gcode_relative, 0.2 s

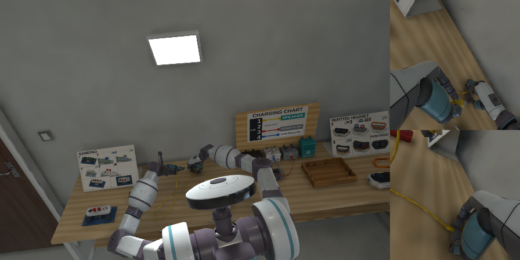R 944 -16 800, -1 0 -100, 66 75 -1, 0, tips 24 45 133, 28 69 136, 9 55 84. L 840 93 958, 17 -89 -41, -54 -44 72, 2, tips 22 -43 153, 25 -74 155, 9 -56 79. Base. Camera -487 144 2186, 81 -11 -57, -22 -97 -12

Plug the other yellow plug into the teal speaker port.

T1 G91 G1 X-0.1 Y0.1 Z7.3
T2 G91 G1 X0.8 Y3.1 Z19.6 A1.6 B-0.7 C2.1 S0.0
